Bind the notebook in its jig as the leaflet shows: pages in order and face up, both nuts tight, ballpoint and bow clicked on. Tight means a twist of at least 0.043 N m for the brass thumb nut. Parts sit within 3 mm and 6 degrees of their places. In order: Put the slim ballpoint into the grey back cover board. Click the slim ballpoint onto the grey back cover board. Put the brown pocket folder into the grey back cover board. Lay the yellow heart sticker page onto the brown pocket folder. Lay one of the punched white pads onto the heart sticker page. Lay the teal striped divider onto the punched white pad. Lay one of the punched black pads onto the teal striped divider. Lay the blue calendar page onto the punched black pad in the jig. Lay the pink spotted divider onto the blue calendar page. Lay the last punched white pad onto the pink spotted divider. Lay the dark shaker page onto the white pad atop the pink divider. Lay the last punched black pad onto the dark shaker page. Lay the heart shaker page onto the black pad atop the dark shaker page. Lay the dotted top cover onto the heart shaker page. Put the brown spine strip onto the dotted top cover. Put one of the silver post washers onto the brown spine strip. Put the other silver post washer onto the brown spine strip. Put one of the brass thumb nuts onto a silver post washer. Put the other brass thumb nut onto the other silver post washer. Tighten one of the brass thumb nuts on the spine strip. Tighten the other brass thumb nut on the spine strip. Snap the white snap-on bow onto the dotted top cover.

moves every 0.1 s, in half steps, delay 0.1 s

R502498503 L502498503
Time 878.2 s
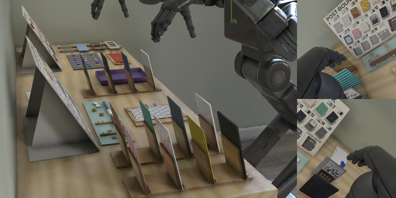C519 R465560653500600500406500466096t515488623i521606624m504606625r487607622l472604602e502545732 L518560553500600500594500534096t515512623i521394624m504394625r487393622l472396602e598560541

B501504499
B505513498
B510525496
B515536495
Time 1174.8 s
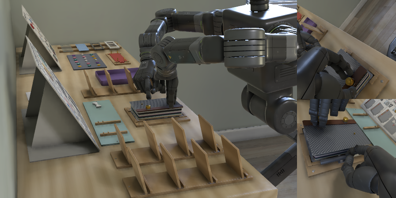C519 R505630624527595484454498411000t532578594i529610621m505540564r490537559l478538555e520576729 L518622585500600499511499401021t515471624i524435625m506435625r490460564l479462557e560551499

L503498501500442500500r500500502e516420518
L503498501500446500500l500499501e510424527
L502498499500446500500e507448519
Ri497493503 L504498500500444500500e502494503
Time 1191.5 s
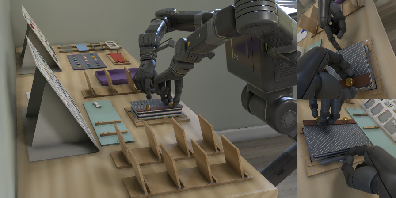C519 R505630624527595483454497411000t532578594i529610622m505540564r490537559l478538555e520577729 L518622585500600499563499422020t515471625i524436625m507435625r490460566l478461559e562538503

L500498500501442502500
L500498500501428502500
Ri498496501 L501498502500412500500e452514533
L500496500500396500500
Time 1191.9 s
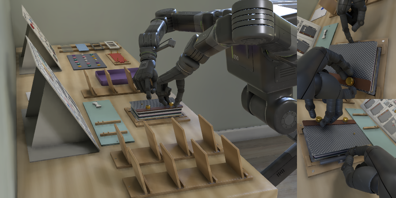C519 R505630624527595483454498411000t532578594i529610622m505540564r490537559l478538555e520577729 L518622585500600500590500456020t515471625i524436625m507435625r490460566l478461559e557543504

L498498501500388500500e420494587
Ri497495501 L501498502498382501500
L503498501498382501500e421496610
L504500500497394499500
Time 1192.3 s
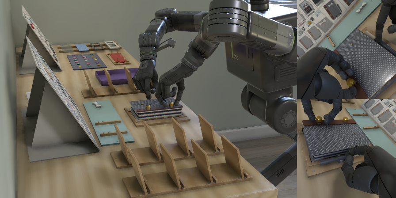C519 R505630624527595484454498411000t532578594i529610621m505540564r490537559l478538555e520576729 L518621585500600501596500529020t515471625i524436625m507435625r490460566l478461559e542543521

L502500499499414498500e459502574
Ri497494502 L502500499499444498500
Ri497493502
L503498498
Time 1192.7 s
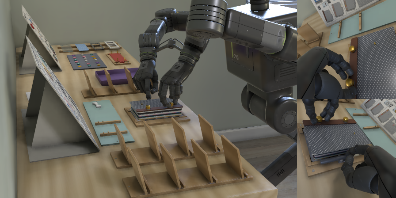C519 R505630624527595483454498411000t532578594i529610621m505540564r490537559l478538555e520577729 L518621585500600500570500572020t515471625i524436625m507435625r490460566l478461559e537543531

Ri497493503
Ri497492503 L504500500500500500500
Ri497493503
hold
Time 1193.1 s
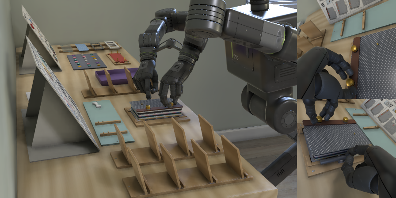C519 R505630624527595483454498411000t533578594i529610621m505540564r490537559l478538555e520576729 L518621585500600500569500572020t515471625i524436625m507435625r490460566l478461559e537543531

hold
hold
L501500497
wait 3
Lt500495499i500503500m500503500
Lt500494499i500504500m500504500
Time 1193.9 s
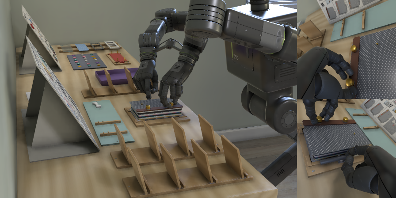C519 R504630624527595483454498411000t532578594i529610621m505540564r490537559l478538555e520576729 L518622585500600500569500572019t515470625i524436625m507436625r490460566l478461559e537544531

Lt500495500i500505500m500504500
Lt500501500i500505500m500504500
Li500505500m500504500
Ri497493502 Li500505500m500504500
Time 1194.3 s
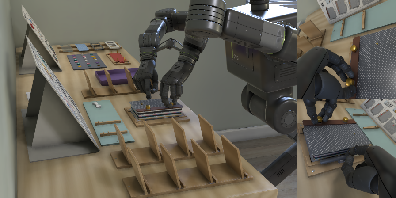C519 R505630624527595483454498411000t532578594i529610621m505540564r490537559l478538555e520576729 L518622585500600500569500572012t515469624i524442625m507442625r490460566l478461559e537544531

Li499505500m500504500
Li499500500m500505500
Lt500496499i499502499m500501499
Ri497494502 Lt501490498i499505498m499502498r500500498l501500498
Lt501487497i499507498m499504498r500500497
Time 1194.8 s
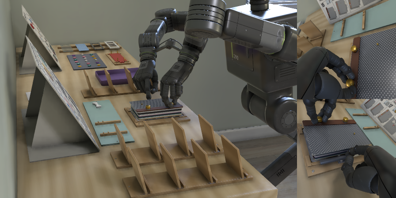C519 R504630624527595483454498411000t532578594i529610621m505540564r490537559l478538555e520576729 L518622585500600500569500572010t515469624i524444626m506444625r490460566l479461559e537544531

Lt501490497i499506498m500504498r500500497l501500497
L502498499500506500500i499506498m500505498r500500497
L502498499500528500500r500500497l501500498
L502498499500554500500r500500497l500500498
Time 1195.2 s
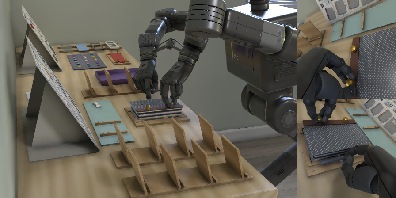C519 R504630624527595483454498411000t532578594i529610621m505540564r490537559l478538555e520576729 L518622585500600500574500567008t515468624i524445626m506445625r490460562l479461556e537543530

L503498498500584500500m500504498r500500497l500500498
L503498498500604500500e557496411
L503498498500616500500t500489497i498506498r500499497l500499498
L504498500500616500500t500488497i498507497m499505498l500499498e582502398
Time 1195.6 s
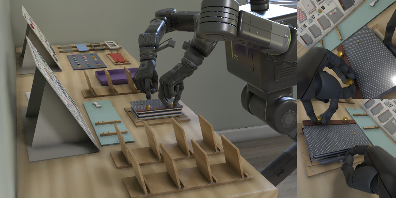C519 R505630624527595483454498411000t532578594i529610621m505540564r490537559l478538555e520576729 L518622585501600499600500510008t516468624i524445626m506445625r490460559l479460553e547543515

L503498498503610501500t500487496i498508497l500499498
L503498498502604499500r499499499e571494436
L503498498502586499500m500506497l500499499e550480466
L503498498501570502500t499489497i497509497r500499499e529460498
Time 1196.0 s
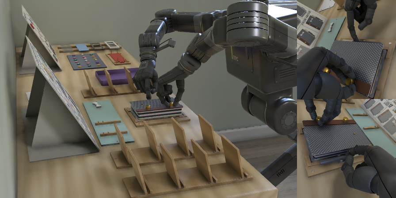C519 R504630624527595484454498411000t532578594i529610621m505540564r490537559l478538555e520577729 L518622585501600499583499444007t516466624i525444626m506444625r490458557l478459551e560542502

L503500498503558501500i497510496r500499499
L501498497502554499500e509468511
L501498497502552499500e504504495
L501498497500552500500e498550478
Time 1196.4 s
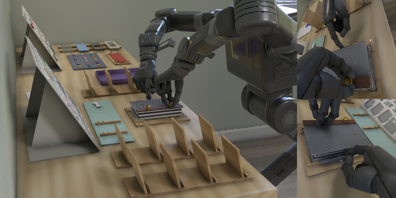C519 R505630624527595483454498411000t532578594i529610621m505540564r490537559l478538555e520576729 L518622585500600500556500417007t515466624i524445626m506444625r490458556l478458551e562537503

L501498497500552500500
L501498497500554500500
L501498497502560499500
Ri497493503 L501498497501574497500
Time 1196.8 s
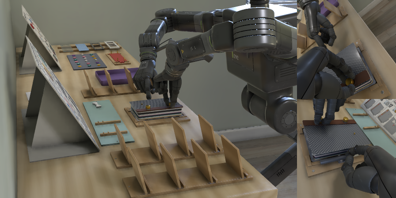C519 R505630624527595484454498411000t532578594i529610621m505540564r490537559l478538555e520576729 L518622585499600500523500403007t515466624i524445626m506444625r490458556l478458551e560550499

L501498497499588498500
L501498497499602498500e444552536
L501498497499612498500
Ri497494502 L501498497501616497500e428526570
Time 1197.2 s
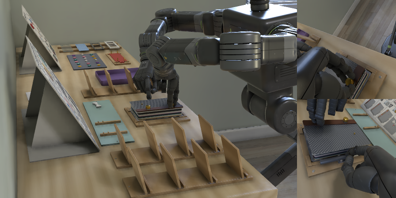C519 R505630624527595484454498411000t532578594i529610622m505540564r490537559l478538555e520576729 L518622585499600499459499409007t515466624i524445626m506444625r490458556l478458551e551561504

L500498500501618497500
Ri497495502 L500498500499620498500e433508585
L500498500500618500500
Ri497495501 L500498500499602498500e455496574
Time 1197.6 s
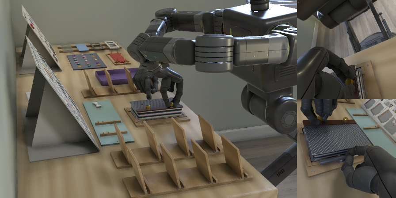C519 R505630624527595483454498411000t532578594i529610622m505540564r490537559l478538555e520576729 L518622585499600501406500465007t515466624i524445626m506444625r490458556l478458551e538564519

Ri497496501 L500498500497584499500
Ri497495501 L500496500497552499500
Ri497494502
L502498499500506500500
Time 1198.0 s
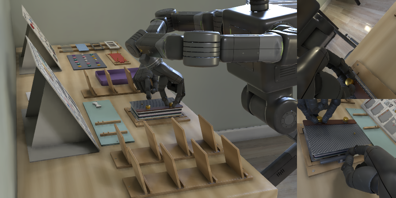C519 R505630624527595483454498411000t532578594i529610621m505540564r490537559l478538555e520577729 L518622585500600500400500504007t515466624i524445626m506444625r490458556l478458551e534563527

hold
hold
L500498500498496501500t501491497i498507497m500506497
L500498500500488500500t500496499i499503499m500502499
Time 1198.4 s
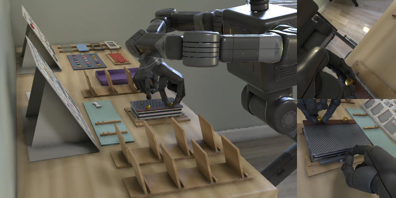C519 R505630624527595484454498411000t532578594i529610621m505540564r490537559l478538555e520577729 L518622585500600500400500504007t515466624i524445625m506444625r490458556l478458551e534563527

L501498497500474500500t500501500i500499500m500499500
L501498497500456500500t500501500i500499500m500499500e515498471
L502498499500426500500t500502500i500499500m500499500
L502498499500400500500t500502500i500498500m500499500e545496429
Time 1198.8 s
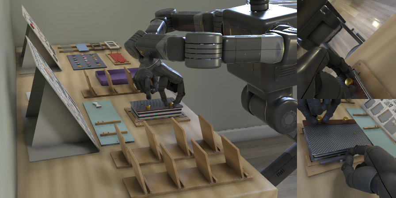C519 R505630624527595483454498411000t532578594i529610621m505540564r490537559l478538555e520577729 L518622585500600500403500476011t514468624i525442626m506441626r490458556l478458551e537564522

Ri497493502 L502498499500384500500t500505500i500494499m500495499r500500501l500500501
L502498499500382500500t501503500i500491499m500494499r500500503l501502503e564488419
L503498501503384501500t501501500i499493499m500495499r500501503l501502505
L503498501503384501500i499497500m500498500r500502507l500501503e572472430
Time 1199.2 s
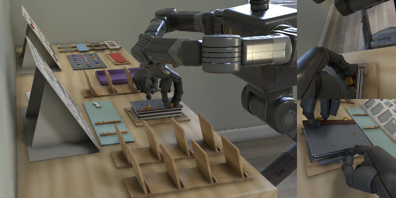C519 R504630624527595483454498411000t532578594i529610621m505540564r490537559l478538555e520576729 L518622585500600499448499414022t515472624i524435625m506435625r490458559l479460554e548562507

L503498498501386502500i499500501m500500501l500500502
Ri497493503 L502496499501390502500i500501501r500500504l500500502e561442461
L503496501503408501500r500500502e544430484
Ri497494503 L504498502503428501500r500500502l500500502
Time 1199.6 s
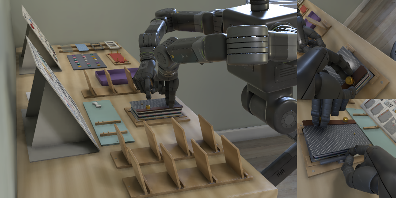C519 R505630624527595483454498411000t533578594i529609622m505540564r490537559l478538555e520577729 L518622585500600499517499402021t515471624i524435626m506435625r490459564l478460557e560551499

L503498501500442500500e516420518
Ri497494502 L503498501500446500500l500500502
L503498501500446500500l501500501e506448520
L504498500500446500500e503500498
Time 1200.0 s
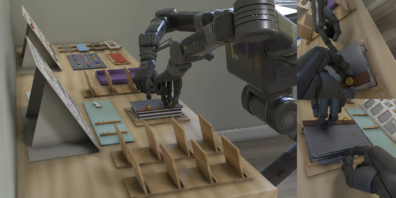C519 R505630624527595483454497411000t532578594i529610622m505540564r490537559l478538555e520577729 L518622585500600499553499415021t515471624i524435626m506435625r490460566l478460559e562538503

Ri497495501 L502498499500444500500l501501501e498534485
L499498498500442500500
L499500498500436500500m500502499
Ri497494502 L499498498501420502500m500504498
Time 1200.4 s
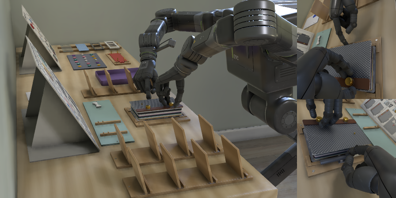C519 R505630624527595483454498411000t532578594i529610621m505540564r490537559l478538555e520577729 L518622585501600500581499441023t515471624i524435626m507431627r490460566l479461560e560544501

L501498497501404502500m499506498e448510541
L500498496498392501500m498508497
L497500492497384499500m497511497
Ri497492503 L499502487497380499500m496513496e420494605
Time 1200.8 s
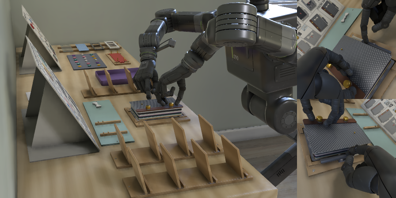C519 R505630624527595483454498411000t532578594i529612620m505540564r490537559l478538555e520577729 L518621588500600502600500503025t515471624i524435626m510427627r490460566l479461560e548545512

L502502480494380499500m495515495e430496606
L505502475493394497500m494516494e447502588
Ri496491503 L512502471492414495500m493516494e463510564
Ri495490503 L517502468492446495500m492516493
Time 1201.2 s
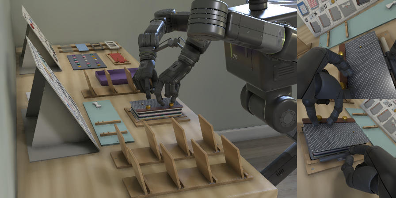C519 R504630624527595483454497411000t532578594i529608622m505540564r490537559l478538555e520576729 L517622586499600501576500565019t515471624i524435626m506440623r490460566l479461560e538546527

Ri497495502 Lm499501500
Ri499497501 Lm501493503
Ri500498501 L500500504m502491504
Ri500499501
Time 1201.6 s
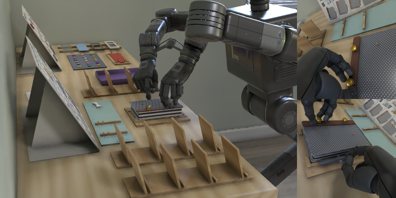C519 R504630624527595483454497411000t532578594i527607622m505540564r490537559l478538555e520576729 L518622585499600500569500572019t515471624i524435626m506438624r490460566l479461560e536546530

Ri500498501
Ri500498501 Lt500497500i500504500m500502500
Lt500495500i500506500m500505500
Ri500498500 Li500506500
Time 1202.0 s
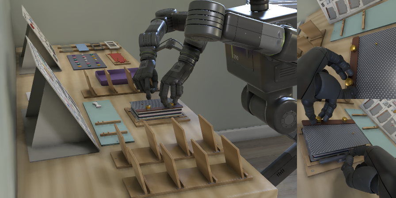C519 R504630624527595483454497411000t532578594i528608622m505540564r490537559l478538555e521576729 L518622585500600500569500572015t515468624i524438626m506438625r490460566l479461560e536546530

Lt500496500i500506500m500505500
Ri500499500 Lt500501500i500506500m500505500
Li500506500m500501500
Lt500496499i499502499m500502499
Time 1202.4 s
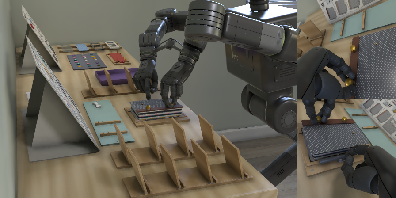C519 R504630624527595483454497411000t532578594i529608622m505540564r490537559l478538555e520576729 L518622585500600500569500572011t515468624i524444626m506442626r490460566l479461560e536546530

Ri499500500 Lt501489497i499503498m500504498r500500498l500499498
L502500499500504500500t501488497i498505497m500505497r500500497l501500497
L502498499500522500500t501490497r500500497l501500497
L502498499500548500500m499505498r500500497l501500497
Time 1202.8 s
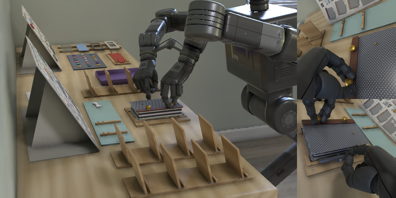C519 R504630624527595483454497411000t532578594i529609621m505540564r490537559l478538555e520577729 L518622585500600500573500568008t515466624i523445625m507442625r490460563l479461557e537546529

Ri500500501 L502498496500578500500r500500497e537490436
L501498497500602500500r500500497l500500498
Ri500501500 L502498496500614500500t500490497m500505498r500500497l500500498e571496400
Ri500500499 L503498498500616500500t500488497i499506498l500500498
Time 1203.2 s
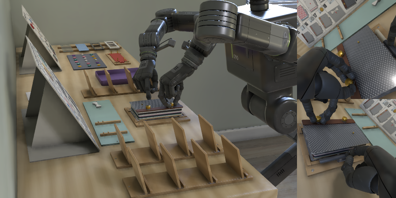C519 R504630624527595483454497411000t532578594i528609622m505540564r490537559l478538555e521576730 L518622585500600499599500514008t516466624i523445625m506443625r490460560l479461554e546545515

L501498497502612499500t500486496i499507498m500505498r500499497l500499498e582506412
Ri500501499 L501498497502606499500m500506497
Ri500501500 L501498497503592501500l500499499e555486460
L501498497503574501500r499499499l500499499e536464486
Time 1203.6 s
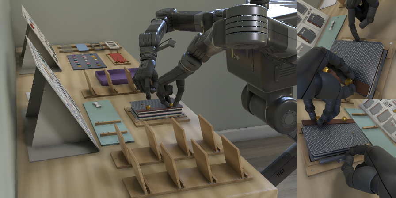C519 R504630624527595483454497411000t532578594i528609621m505540564r490537559l478538555e521576730 L518622585501600499584499446007t516466624i524445626m506443625r490459557l479460552e560545501

L501498497503562501500
Ri500501500 L501498497502558499500
Ri500501500 L499498498501556502500t499486495r500498499l500499499e503496501
L499498498501554502500e498538485
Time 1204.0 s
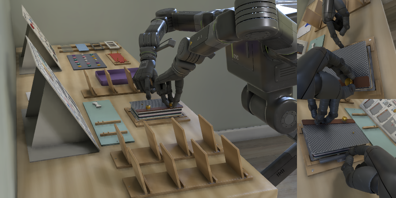C519 R504630624527595483454497411000t532578594i529609622m505540564r490537559l478538555e521576730 L518622585501600499556499417007t515466624i524445626m506443625r490458556l478459551e562539502

Ri500502499 L499498498501556502500
L499498498500556500500
Ri501502499 L499498498500564500500
L499498498500578500500
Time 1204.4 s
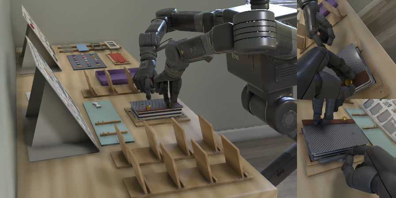C519 R504630624527595483454497411000t532578594i528609621m505540564r490537559l478538555e521576730 L518622585500600499521499402007t515466624i524445626m506443625r490457556l478458551e560551499

L499498498500594500500e455558522
L499498498500606500500
L499498498500614500500e431536559
L500498500500618500500
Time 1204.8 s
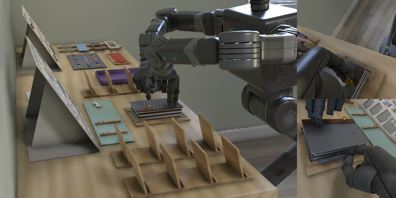C519 R504630624527595483454497411000t532578594i529609621m505540564r490537559l478538555e521576730 L518622585500600500456500410007t515466624i524445626m506443625r490457556l478458551e550561505

L500498500500618500500e428516581
Ri501503499 L500498500500618500500
L500498500498616501500e442500587
L500498500497602499500
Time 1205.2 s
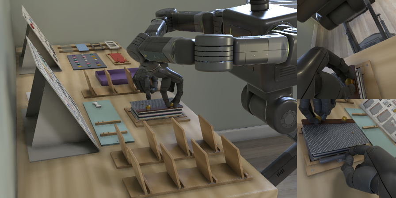C519 R504630624527595483454497411000t532578594i529609621m505540564r490537559l478538555e521576730 L518622585500600501406500467007t515466624i524444626m506443625r490457556l478458551e538564519

L500498500497580499500i498506497m500505498
L500498500498546501500
L500498500498520501500
Ri500503499 Li498509497
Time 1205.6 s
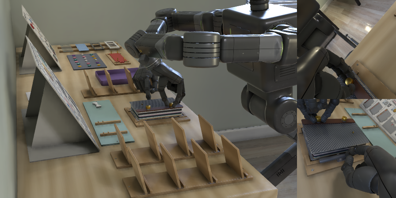C519 R504630624527595483454497411000t532578594i529609621m505540564r490537559l478538555e521576730 L518622585501600501400501504007t515465624i524443625m506442625r490457556l478458551e534564527

hold
hold
L503498501499496503500t500493498i499504499m500503499
Ri500504499 L503498501499490503500t500499500i500499500m500501500e502494496
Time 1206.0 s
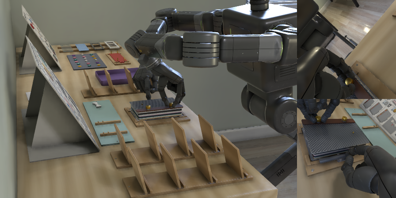C519 R504630624527595483454497411000t532578594i529609621m505540564r490537559l478538555e521576730 L518622585501600500400501503008t515465624i524444626m506442625r490457556l478458551e534564527

L502498499499474503500t500501500m500499500
L502498499498456501500t500501500i500498500m500498500
Ri501505498 L502500499500426500500t499502500i500498500m500498500e526502452
Ri500504498 L501500497500402500500t499502500i500498500m500497500
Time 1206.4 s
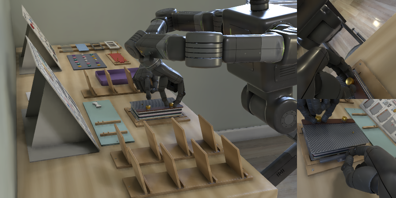C519 R504630625527595483454497411000t532578594i529610622m505540564r490537559l478538555e521576730 L518622585500600500403500475012t515468624i524441626m506440625r490457556l478458551e537564522

L500498496500386500500t499505500i500493500m500495500r500502503l500502503e555494420
Ri500505498 L502500496500382500500t500503500i499493499r500503504
Ri501504498 L503500498501384502500i499493499r500502506l501502506e569482423
L502498499501384502500i500498500l501500504
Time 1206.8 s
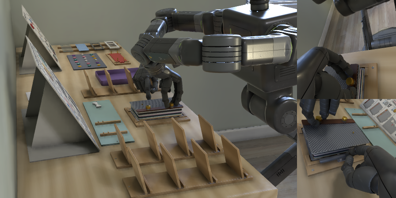C519 R504630624527595483454497411000t532578594i529610622m505540564r490537559l478538555e521576730 L518622585500600499448499414022t515471624i523434625m506435625r490460560l478460554e548562507

L501498497501388502500i500500501l501500502e567458445
L502498499501390502500r500500502l500500502
L503498498503408501500i500502500r500500502e544424486
L504496500503428501500r500500502l500500502
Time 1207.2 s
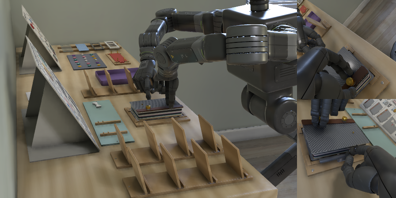C519 R504630624527595483454497411000t532578594i529610621m505540564r490537559l478538555e521576730 L518622585500600499517499402022t515472624i523434626m506435626r490460564l478460558e560551499

L502498499501444502500r500500502
L502498499498448501500
L502500496500448500500l501501501e507444522
L503498498500446500500e504488502
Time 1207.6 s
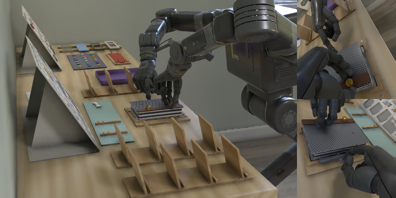C519 R504630625527595483454497411000t532578594i529610621m505540564r490537559l478538555e521576730 L518622585500600499552499414021t515472624i524435626m506435626r490460566l479461559e562538503

L503498498502444499500e500526486
L501498497500444500500
Ri500503499 L499498498500440500500
L499500498500426500500
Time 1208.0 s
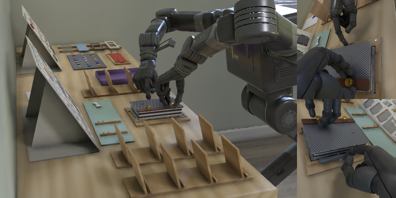C519 R504630624527595483454497411000t532578594i529610621m505540564r490537559l478538555e521576730 L518622585501600500579499439023t515472624i524435626m507432626r490460566l479461560e561542501

L498500497501408502500
L500500496499394503500m499506498e430504561
Ri500503500 L500500493498386501500
Ri500502500 L500500488497380499500m497511496e417488605
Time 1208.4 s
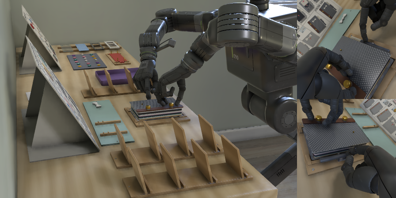C519 R505630625527595483454498411000t532578594i529611621m505540564r490537559l478538555e521576729 L518622587500600502600500499026t515472624i524435626m510427628r490460566l479461560e549545511

L501502483496378498500m495513495e426494604
Ri499500500 L504502476494392499500m493515494e443500593
Ri499501500 L508502471493410497500m492516494e461504572
Ri498500500 L513502468492440495500m492516493e478502543
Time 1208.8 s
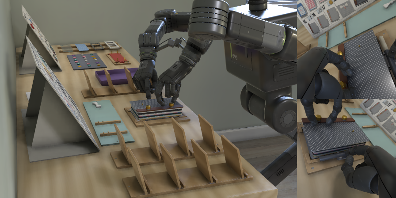C519 R504630625527595483454497411000t532578594i530611622m505540564r490537559l478538555e520577729 L517622587499600501578500563020t515472624i524436625m506438624r490460566l479461560e538545527

Ri498499500 L507498488498472497500m499503499e487504527
Ri499499500 Lm501495502
Ri501502499 Lm501493504
Ri501502499 L502498503m501494503
